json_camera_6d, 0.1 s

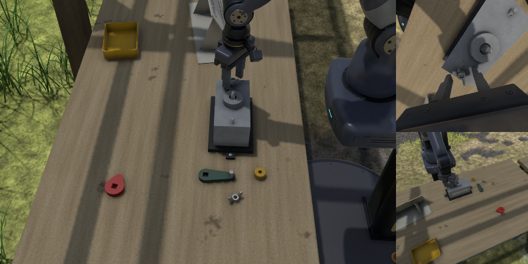R 94 -144 1260, 0 66 75, -65 57 -50, 47. Base. Camera 958, -1 -66 -75
{"arm": {"position": [0.094, -0.144, 1.260], "rotation": [0.757, 0.490, -0.432, -0.653, 0.569, -0.499], "gripper": 0.047}, "base": [0.000, 0.000, 0.000]}

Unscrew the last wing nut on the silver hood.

{"arm": {"position": [0.094, -0.145, 1.260], "rotation": [0.329, 0.710, -0.623, -0.944, 0.250, -0.214], "gripper": 0.047}, "base": [0.000, 0.000, 0.000]}
